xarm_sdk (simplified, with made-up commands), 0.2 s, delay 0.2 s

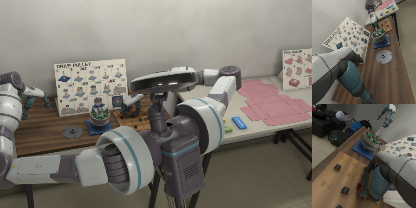R 648 -286 20, 2 2 -100, 34 94 2, 4, tips 24 40 133, 27 74 135, 9 54 93. L 784 217 152, 0 0 -100, -23 97 0, 119, tips 22 14 152, 30 -129 154, 5 -130 155. Camera -622 759 1326, 58 -57 -59, -62 -77 13
right.set_servo_cartesian([647.8, -286.5, 19.8, 178.8, 0.6, 159.9])
right.set_gripper_position(29)
right.move_thumb(23.6, 40.0, 132.9)
right.move_index(26.6, 74.4, 135.2)
right.move_middle(8.9, 54.4, 92.8)
left.set_servo_cartesian([783.5, 216.9, 152.1, 179.8, -0.1, -166.6])
left.set_gripper_position(850)
left.move_thumb(21.9, 13.9, 151.6)
left.move_index(30.4, -129.5, 153.7)
left.move_middle(5.3, -130.2, 154.8)

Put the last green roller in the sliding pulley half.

right.set_gripper_position(0)
right.move_thumb(24.0, 42.7, 133.0)
right.move_index(26.8, 68.1, 135.2)
right.move_middle(8.9, 54.5, 92.6)
left.set_servo_cartesian([783.5, 217.0, 152.1, 179.8, -0.1, -166.6])
left.set_gripper_position(847)
left.move_thumb(21.8, 14.1, 151.8)
left.move_index(30.3, -129.1, 153.7)
left.move_middle(5.3, -130.0, 154.7)
